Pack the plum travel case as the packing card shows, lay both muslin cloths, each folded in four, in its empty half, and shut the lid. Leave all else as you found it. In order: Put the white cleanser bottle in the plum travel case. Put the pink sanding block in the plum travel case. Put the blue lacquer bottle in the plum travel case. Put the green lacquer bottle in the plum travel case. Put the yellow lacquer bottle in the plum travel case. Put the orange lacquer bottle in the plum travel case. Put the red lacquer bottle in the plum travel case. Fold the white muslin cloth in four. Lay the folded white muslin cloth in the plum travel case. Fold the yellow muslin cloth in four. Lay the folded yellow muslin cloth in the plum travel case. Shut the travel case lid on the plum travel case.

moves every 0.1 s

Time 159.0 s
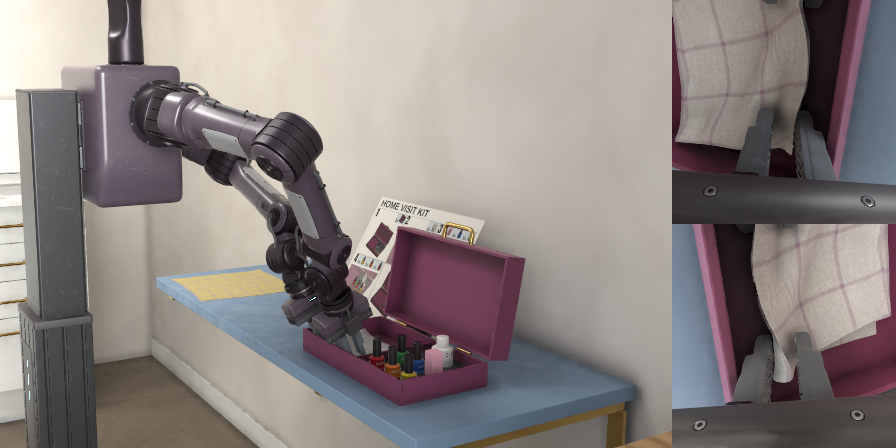C510 R511649688527589536578458546017e479534609 L499649707544589506422542454016e437557767

R497494500 L497494500
R493484498 L494485498
R491478496 L492478496
R490476495 L490476495
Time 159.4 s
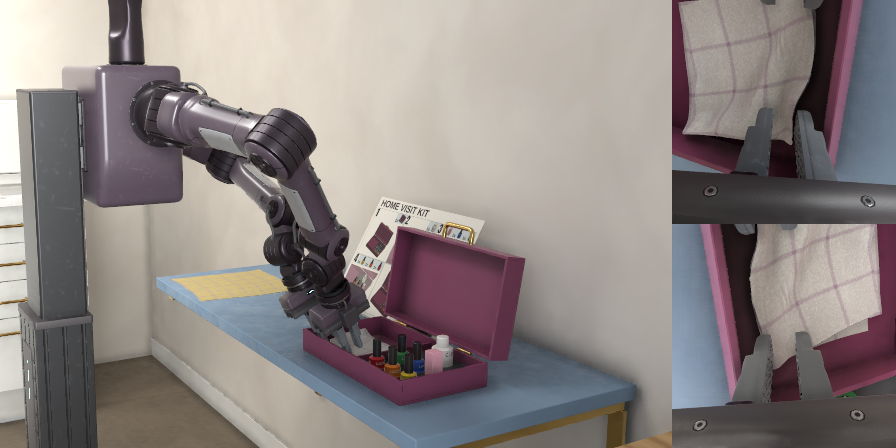C510 R509644687527589536578458546017e476532605 L498645706544589506421542454016e437556768

R490475499499500500500 L491475500
R492473507 L492472508500500501500
R490476517497501502523 L488476521500500503524
R485484526495501504500 L481485536499500505500e494492535
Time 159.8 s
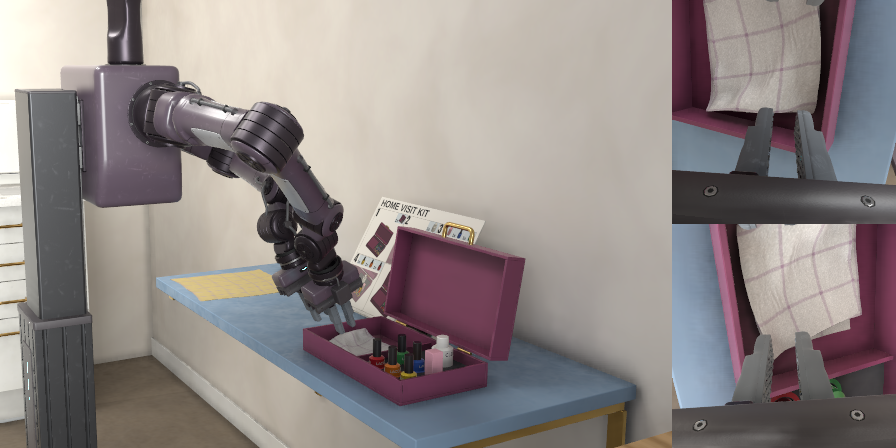C510 R505632689526590534579460546017e473529603 L493632709543590506421541455016e437554775

R481492532495501504500 L475493547499500506500
R480498535495501503500e534505536 L473498551499500506500
R479500534496502503500e534503541 L472501550499500506500
R479501534496502504500e531506545 L473501548499501506500
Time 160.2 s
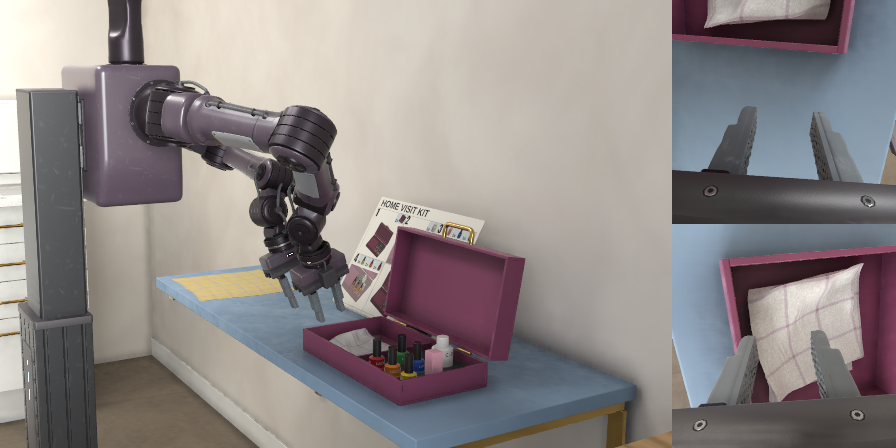C510 R497631704522594527582467547040e487531618 L482631731535594504417532454040e429552795

R479501534496501504500e527507549 L473501548500501505500
R479501535496501504500e524506552 L473501549500500505500
R480500535496502503500 L473502549499500506500
R479500535496502503500 L473501550499501506500
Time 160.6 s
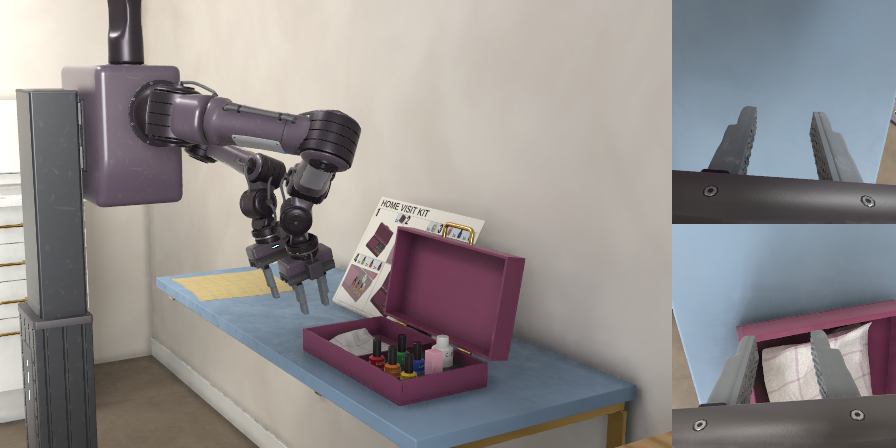C510 R488631719517596521585475547040e497534640 L471631752527596503415525454040e415549813

R478501535495501504500 L473501550500501505500
R478501534495501504500 L473501549500500505500
R479500535496501503500 L473501548500500506500e463487523
R480501534496501503500 L474501548499500506500e463487519
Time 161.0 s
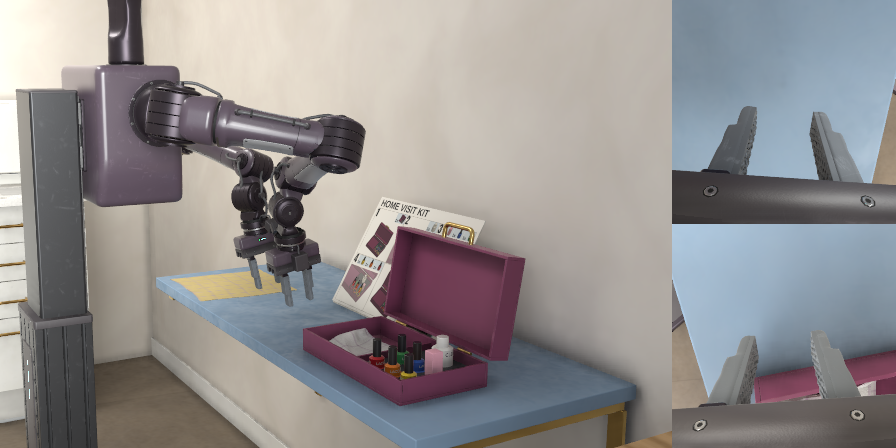C510 R480632733513598515587482547040e500538663 L460632772520598502413519455040e397544825

R479501534496501504500 L474501549499500506500e463489515
R479500534496501504500 L473501549500501506500e464488513
R480500534496502503500e488502545 L474501548500501505500e467488510
R480501533497502503500e486495546 L474501548500500505500
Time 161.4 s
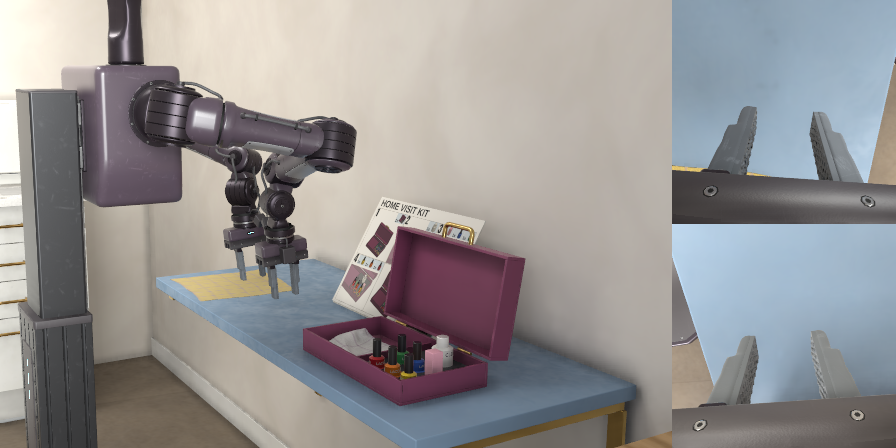C510 R470633751507600507588491546040e496540683 L447633796511599501411510456040e380539831

R480501533497501503500e484493543 L474501548500500506500
R481501531496501504500e481498540 L473501548500500506500
R483503528496501504500 L476503543500500505500
R486507524498501503500 L481507534500500504500
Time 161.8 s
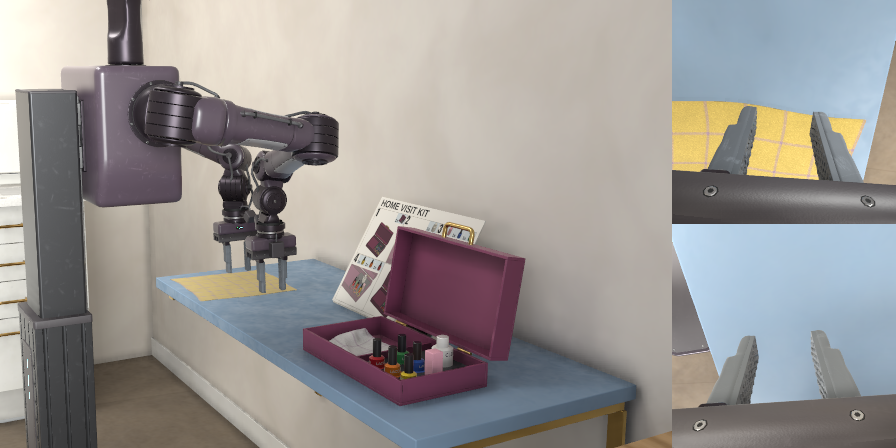C510 R462634765501600501590498544040e488539701 L436634817502600500410502456040e368535832

R490507516 L488507520500501503500
R496503506500500500500 L495503507
hold
R500499497500500500500
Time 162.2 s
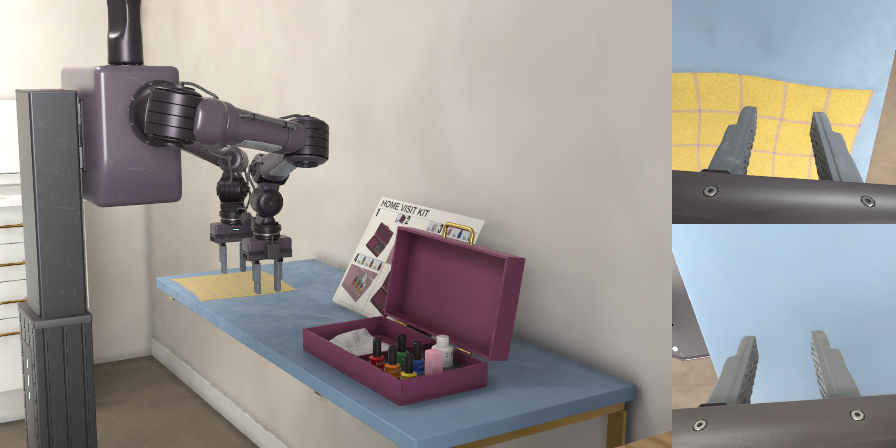C510 R459636770500600500590500544040e484540705 L433636823500600499410500456040e367536832

hold
R499499499
hold
L501499498
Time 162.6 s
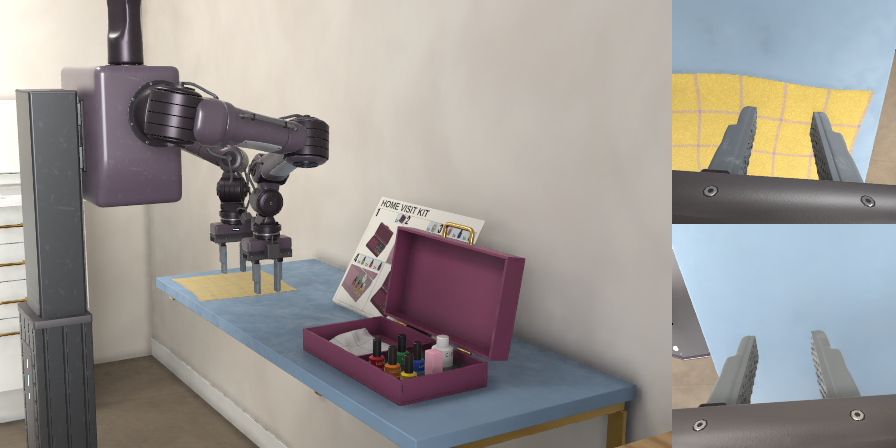C510 R459636770500600500590500544040e484540705 L433636823500600500410500456040e367536832

R500499498
hold
hold
hold
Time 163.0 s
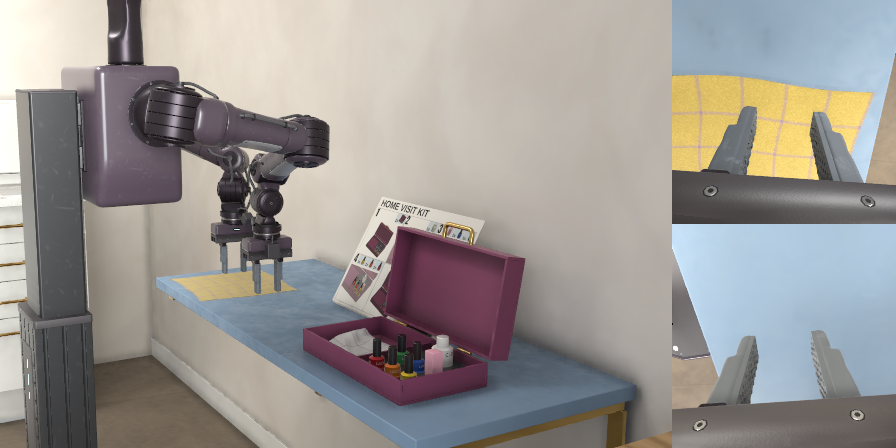C510 R460636769500600500590500544040e484540705 L434636822500600500410500456040e367536832

B500502500
B502508500
B505518500
B508528500
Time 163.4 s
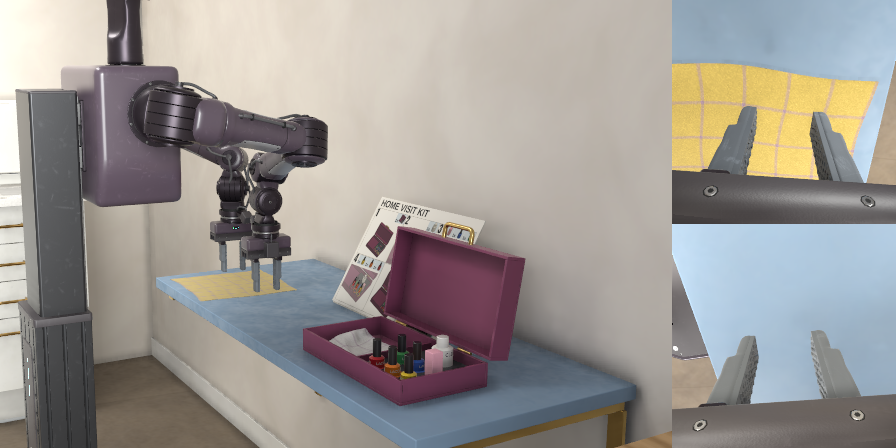C510 R459636772500600500590500544040e483540709 L433636825500600500410500456040e366536836

B510537499
B512545499
B513550500
B513552500
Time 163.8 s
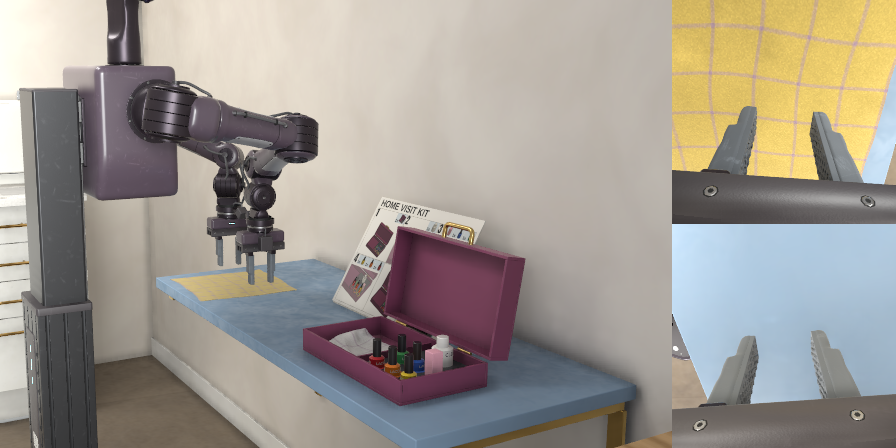C510 R453636795500600500590500544040e478540728 L427636848500600500410500457040e361536855

B513553500
B513552500
B513549499
B512544499
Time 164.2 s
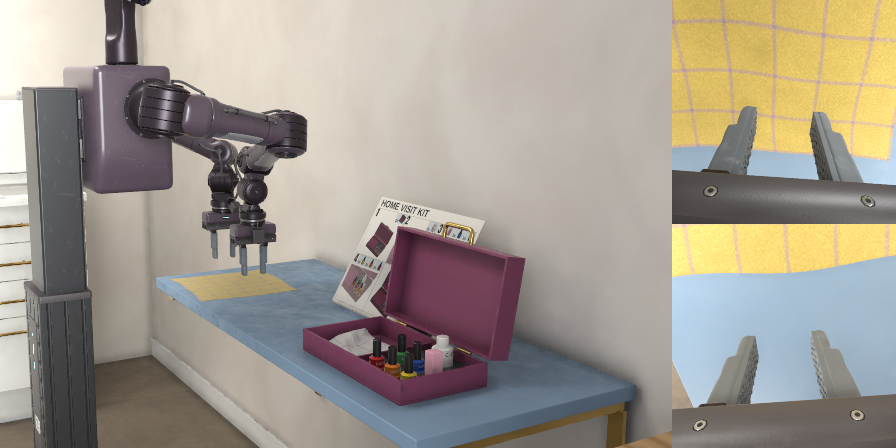C510 R446636817500600500590500544040e472540750 L421636870500600499410500457040e355536878

B510538500
B508530500
B505521500
B503511500
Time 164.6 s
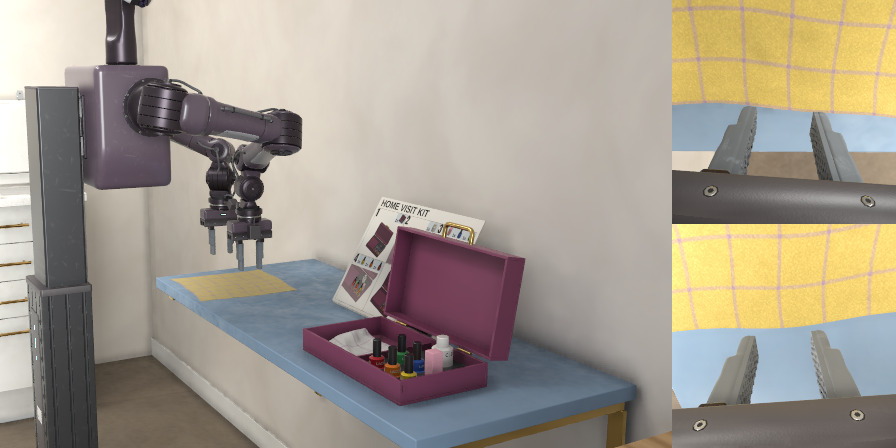C510 R443636829500600499590500544040e468540764 L417636882500600499410500457040e352536892

hold
hold
hold
R499500500
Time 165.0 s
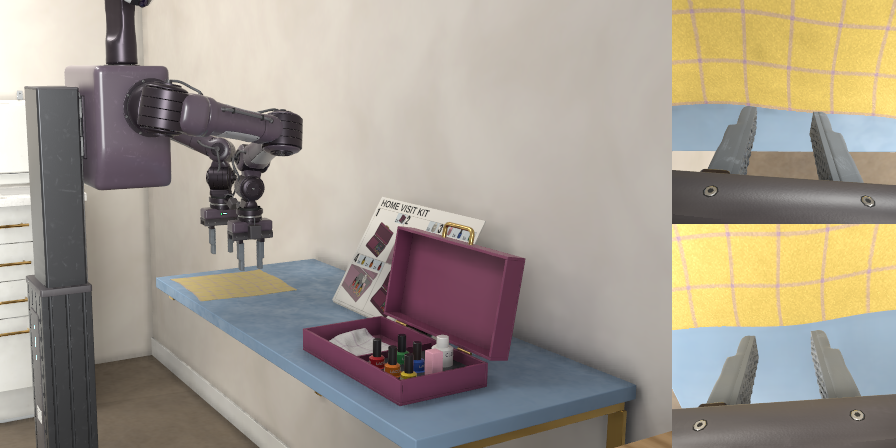C510 R444636828500600500590500544040e468540764 L418636881500600500410500457040e352536892

hold
hold
hold
hold
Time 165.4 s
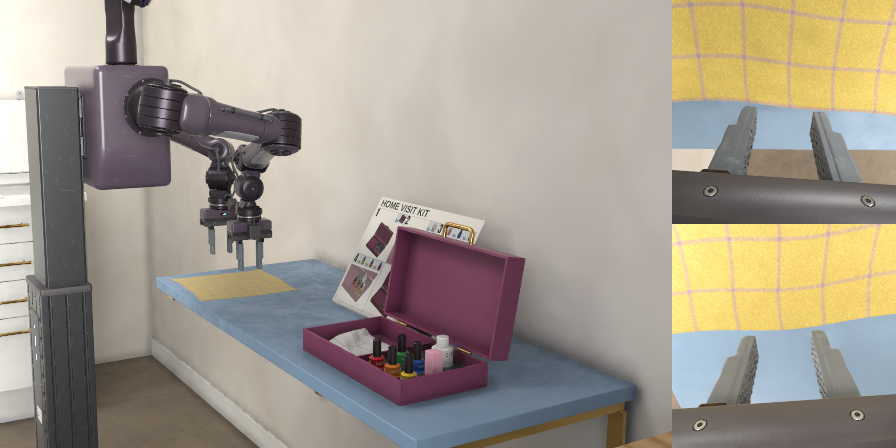C510 R443636829500600500590500544040e468540765 L417636883500600500410500457040e351536892

hold
hold
R499510499 L499509499
R499521499 L499520499
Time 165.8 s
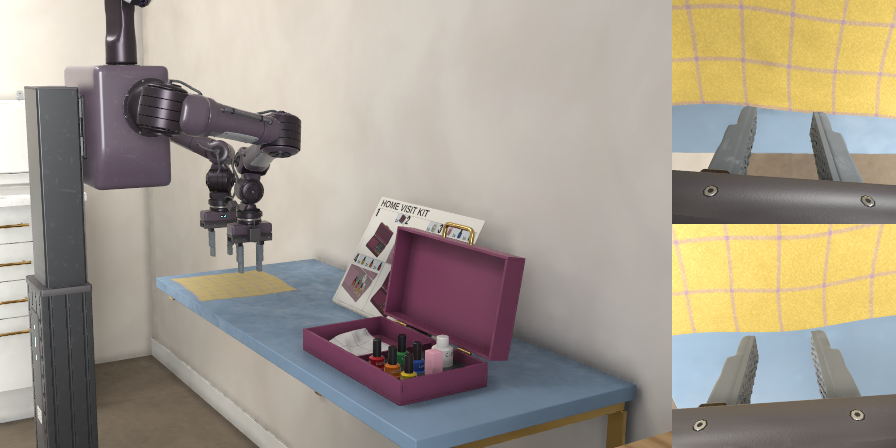C510 R443638829500600500590500544040e468541765 L418638882500600500410500457040e352536892

R500528499 L499527499
R501528499 L499528499
R500522498 L499521498
R499514498 L500513498501499499500
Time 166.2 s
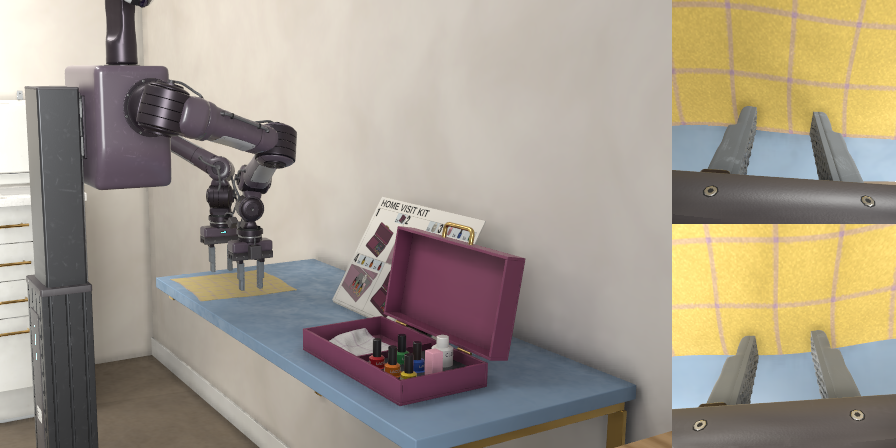C510 R443650829500600500590500544040e465547766 L417650882500600500410500457040e355541891

R499509498 L499509498
R500508499 L499507499500500500500
R500505499 L499504499
hold
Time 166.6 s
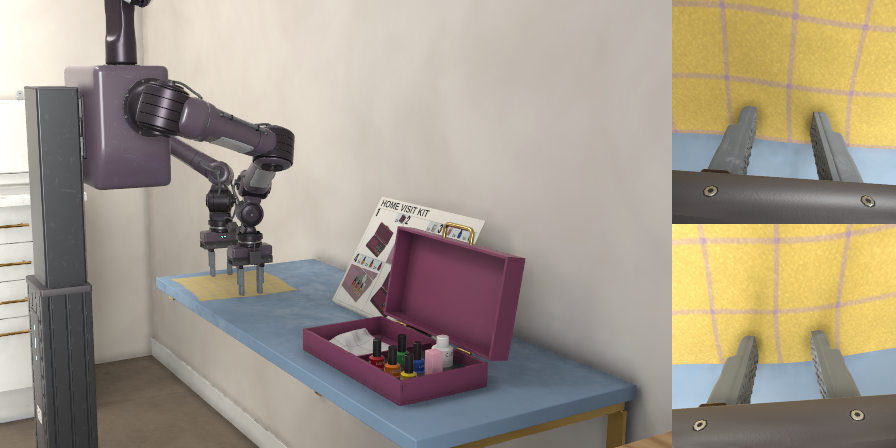C510 R443653829500600500590500544039e463549766 L417653882500600500410500456040e356542891

hold
R500500499500500500497 L500500499500500500497
hold
hold
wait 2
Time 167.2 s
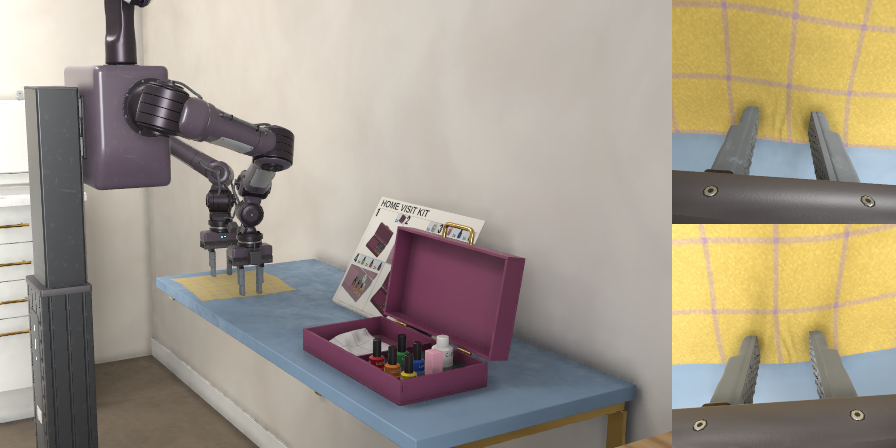C510 R443653829500600500590500544037e463549767 L417653882500600500410500456037e356542891

R500500498501500500497 L500500499500500500497
hold
R500500498500500500497 L499500498500500500497
hold
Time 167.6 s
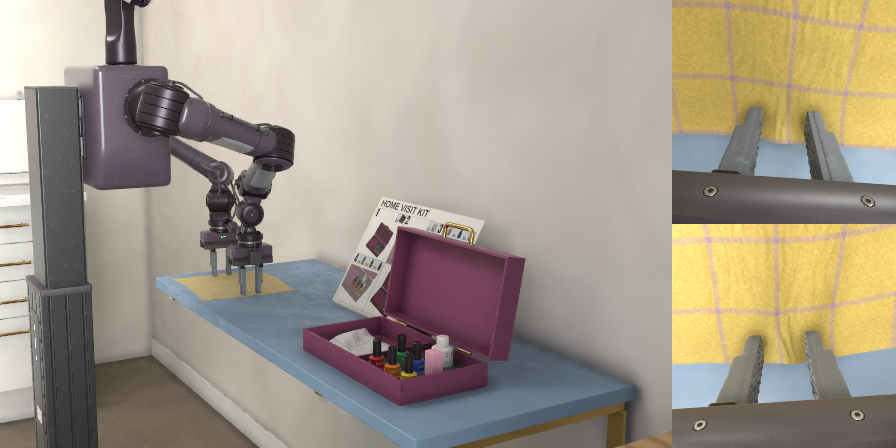C510 R443653829500600500590500544031e464549766 L417653882500600500410500456031e356542891

R499500499500500500497 L499500499500500500497
hold
R500501498500500500497 L499500499500500500497
hold
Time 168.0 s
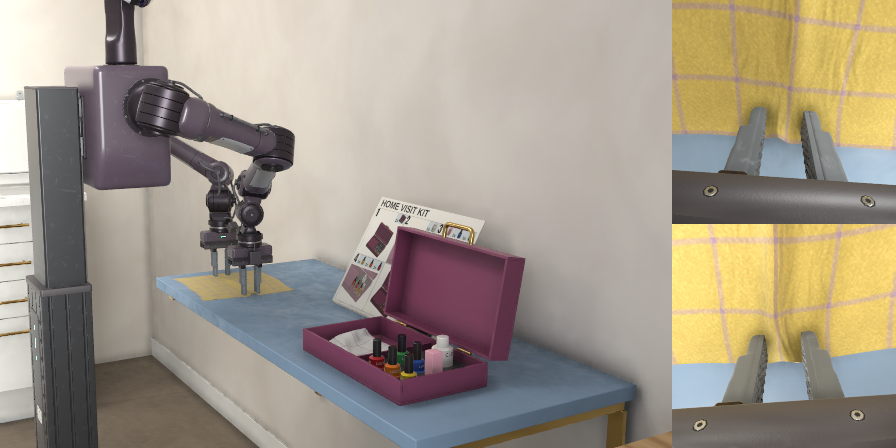C510 R443653829500600500590500544025e464549766 L417653882500600500410500456026e355542891

R500500498500500500497 L499500499500500500497
hold
R500501499500500500497 L499500499500500500497
hold
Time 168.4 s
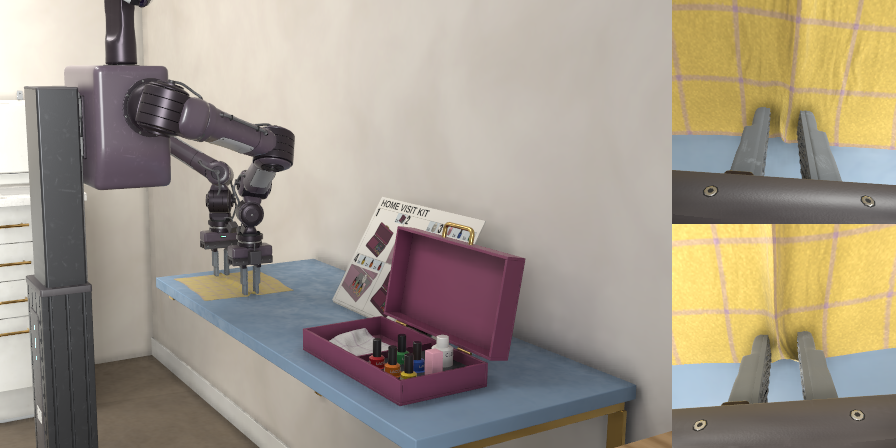C510 R443653829500600500590500544020e464549766 L417653882501600500410500456020e355542891

R500500498500500500497 L499500499501500500497
hold
R501500498500500499497 L499500499500500501497
hold
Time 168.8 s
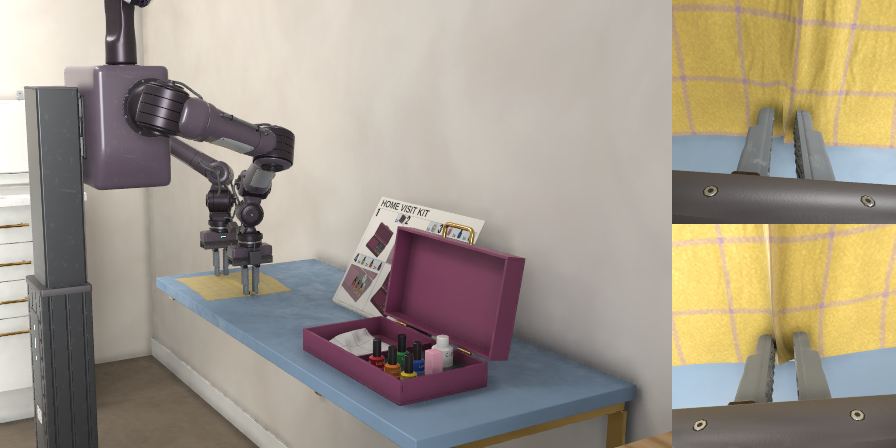C510 R443653829500600500590500544014e464549766 L417652882500600500410500456015e355542891

R500500498500500500497 L499500499500500500497
hold
R500500498500500500497 L499500499500500500497
hold
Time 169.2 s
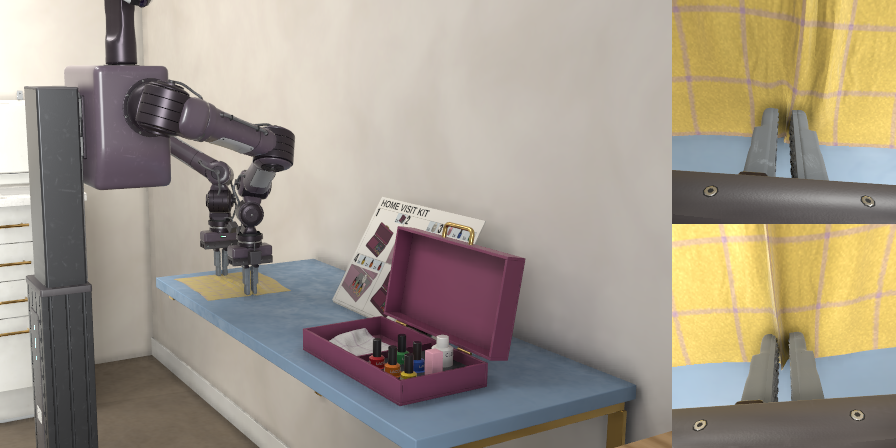C510 R443653829500600500590500544008e464549766 L417652882500600500410500456009e355542891

R500500498500500500497 L499500499500500500497
hold
L499500499501500501497
hold
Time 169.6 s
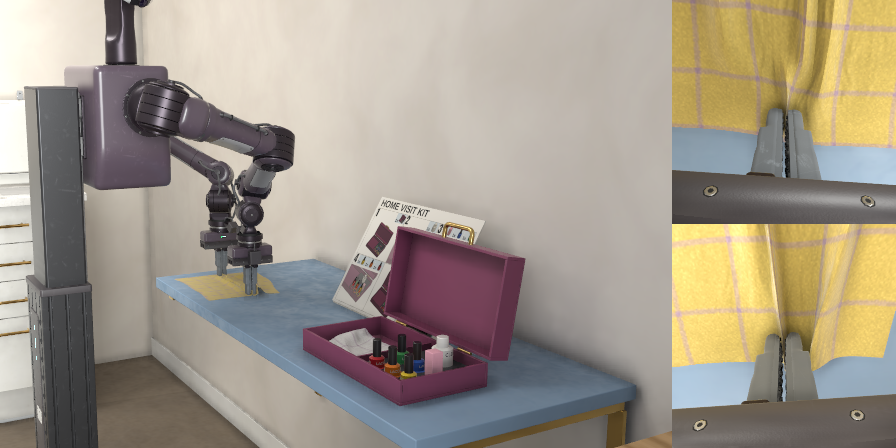C510 R443653829500600500590500544002e464549766 L417652882500600500410500456002e356542891

hold
L499500499500500500507
hold
hold
hold
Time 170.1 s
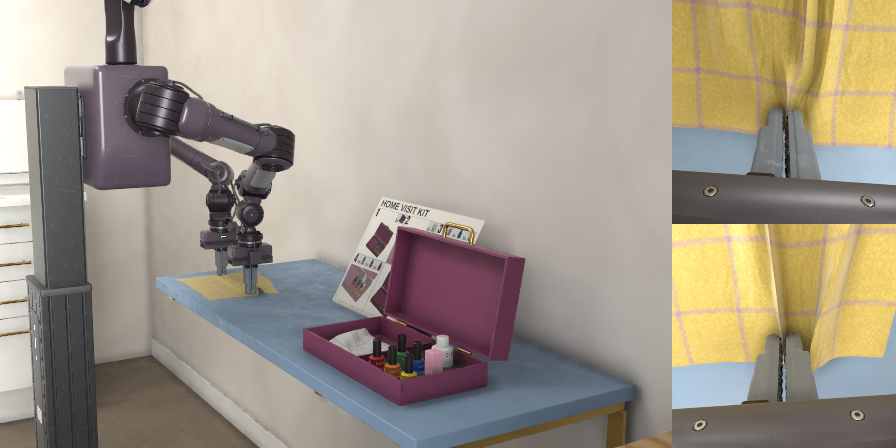C510 R443653829500600500590500544002e464549766 L417652882500600500410500456002e356542891

hold
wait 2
R500498498 L499498499
R500496498 L499496499
R500494499 L499494500
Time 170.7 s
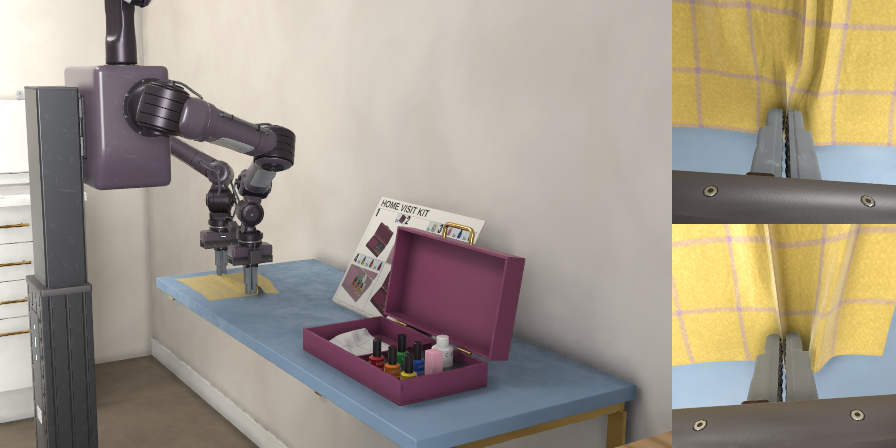C510 R443652829500600500590500544002e464549766 L417652882500600500410500456002e355542891

R500491499 L499491500
R499482498 L499481499
R500471498 L499471499
R501465498e507481500 L500465498
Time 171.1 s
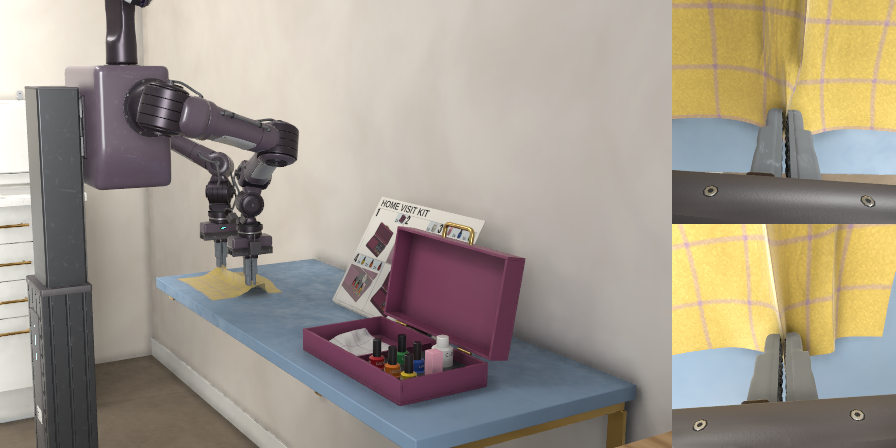C510 R443644829500600500590500544002e466546765 L417644882500600500410500456002e353539892

R504462497e508476499 L500462496
R509458496500495500500e510466497 L501458491500496500500
R516455495500490500500e510459497 L501456486500490500500
R523461493499487500500e509464492 L502461480500487501500e502488502
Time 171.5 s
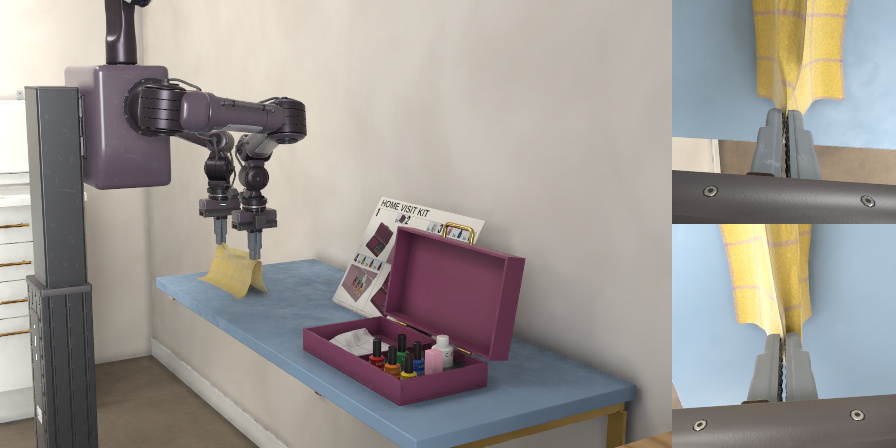C510 R448626828500600500586500550002e471531763 L418626879501600500414501450002e349534893

R528471491499485500500e508474489 L503470474500485501500e512489501
R531482492500483500500e507482489 L505481470500483501500e517490501
R532491493500483500500 L506491468500482500500e519489501
R532496493500482500500 L507496468500482500500e524488500
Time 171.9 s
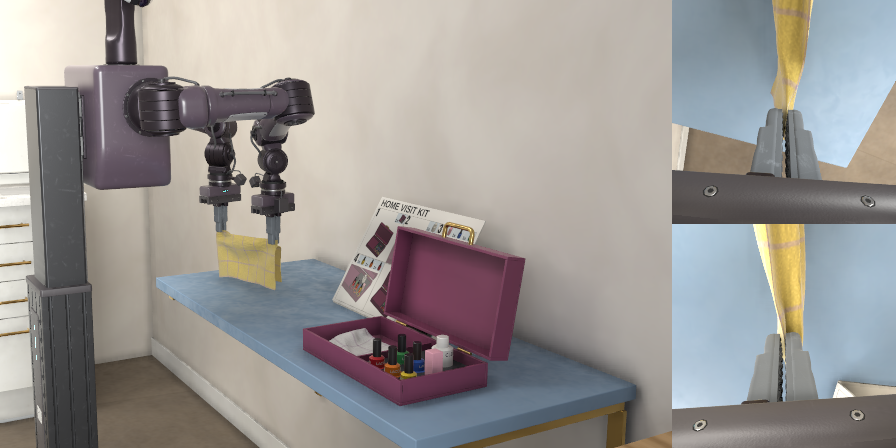C510 R461618825500600500571500570002e475522757 L420617867500600500429500430002e355529893

R532497494500482500500 L507497467500482500500e527488499
R532498495500482500500e501497497 L507498465500482500500e530488497
R530499495500482499500e500495498 L508499464499482500500e533489496
R528499496500482499500e499494500 L510499463499481500500e535491494
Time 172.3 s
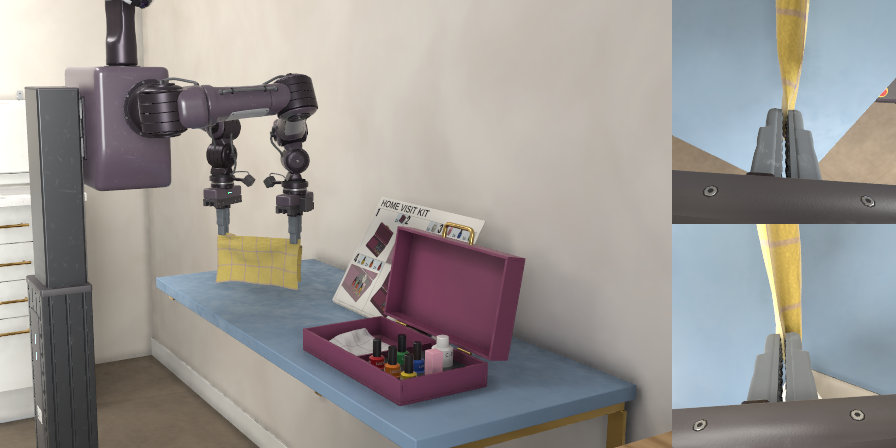C510 R474617824500600500552501585002e476519755 L423617854500600500447500415002e367523892

R526499497500482500500e499495502 L511499464500482500500e537491490
R521500497500484500500e498497503 L510500469500484500500e534495489
R517499498501488499500 L507499475500487500500
R509499499501493499500 L503499485500493500500
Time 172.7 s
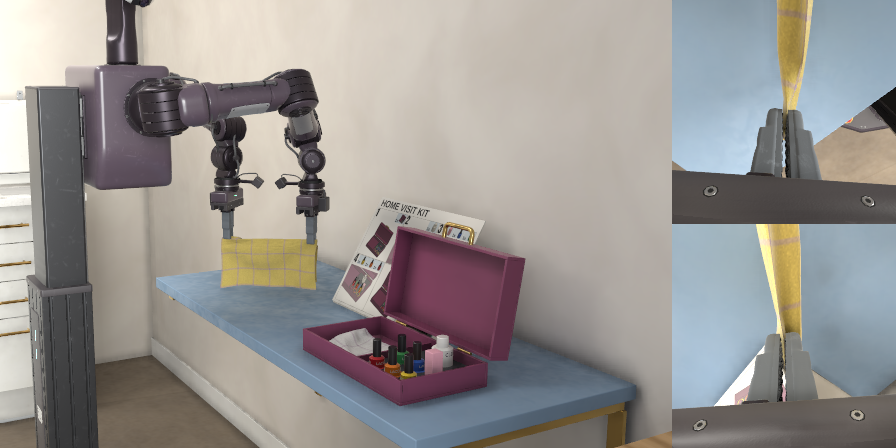C510 R485617823500600500528500596002e476517755 L428617839500600500472500404002e381521888

hold
hold
hold
hold
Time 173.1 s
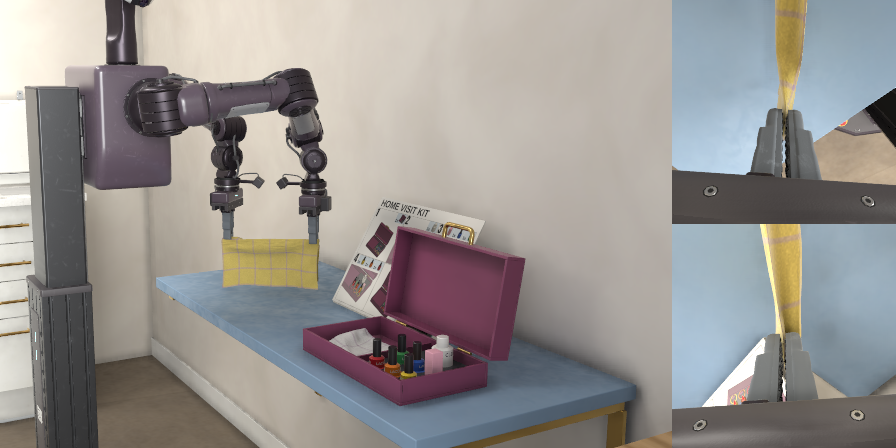C510 R486617823500600500526500597002e476517755 L428617838500600500474500403002e382521888

hold
hold
hold
hold
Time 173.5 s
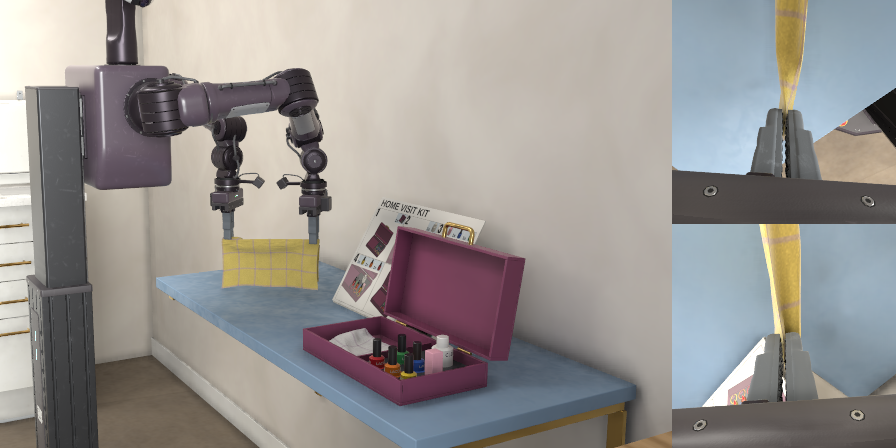C510 R486617823500600500526500597002e476517755 L428617838500600500474500403002e382521888

hold
hold
hold
hold
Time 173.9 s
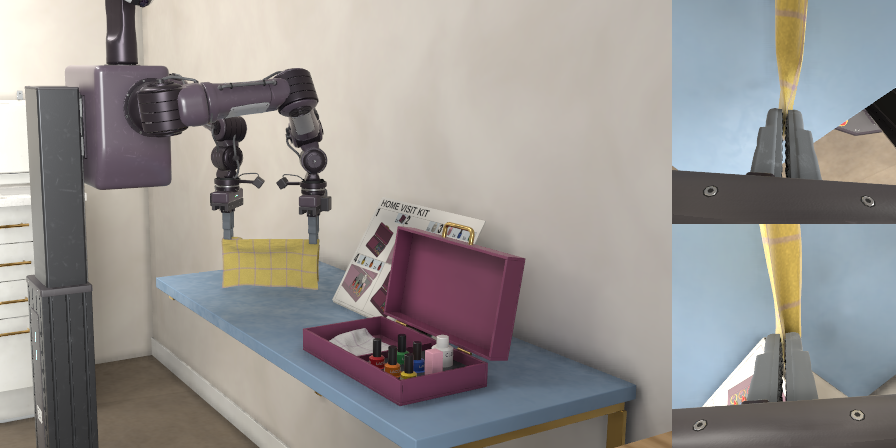C510 R486617823500600500526500597002e476517755 L428617838500600500474500403002e382521888

hold
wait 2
R498508492 L498509493
R496518486499500500500 L496518487
R495522479 L494522480
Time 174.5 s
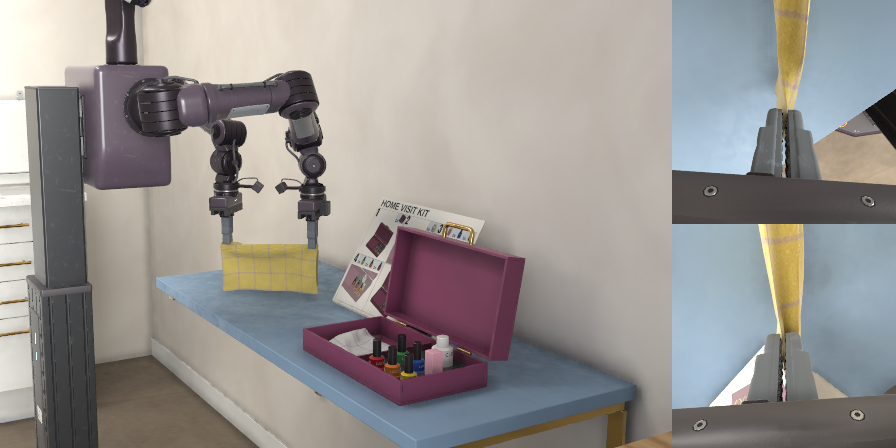C510 R485621820500600499526500597002e477519754 L428621835500600500474500403002e384524887

R494521474 L493521474
R493521472502500500500 L492521472501500499500
R492521472503500499500 L492521473502500499500
R493522474504500499500 L492522474504500499500e526516483
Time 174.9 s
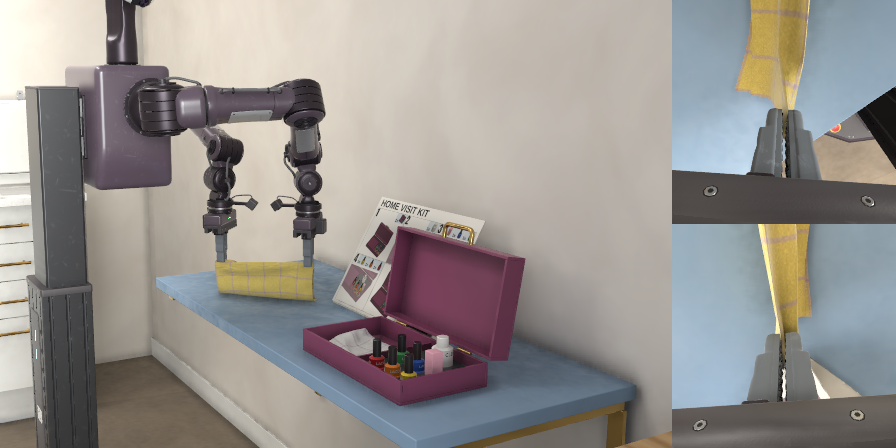C510 R483629811500600501526499597002e481523744 L425630826501600501474501403002e392531882

R493523476505500499500 L493523475505500499500e529516478
R493522476505500499500 L493523476505500499500
R493522475505500498500 L493523477505499499500
R493523476505500498500 L493523477505499498500
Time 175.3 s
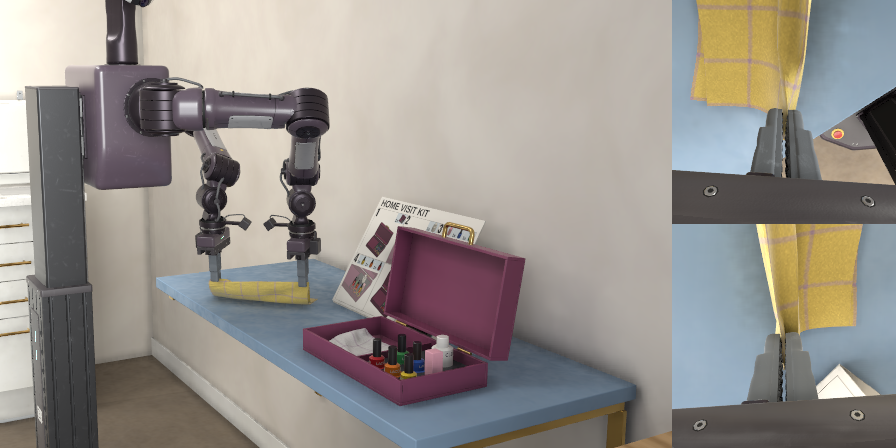C510 R479641799503600509526491596002e484528732 L422641814502600509474509404002e404539871

R493523477505500499500e502518471 L493522476505500498500
R494520479505500499500e500519474 L493520478505500499500
R495517481504500499527 L494517482504500499527
R496509490 L496509490
